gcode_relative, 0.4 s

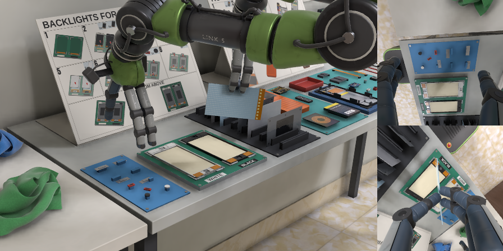R 393 54 968, -8 19 -98, -77 62 18, 0, tips 0 -7 144, 12 7 146, -12 6 146. L 431 319 934, -1 0 -100, 99 -15 -1, 126, tips 0 75 145, 12 -74 147, -12 -74 147. Base. Camera -379 924 1366, 67 -63 -39, -68 -73 3

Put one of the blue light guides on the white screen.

T1 G91 G1 X18.6 Y58.1 Z-4.8 A3.1 B4.0 C-15.1 S0.5
T2 G91 G1 X0.1 Y0.4 Z-0.2
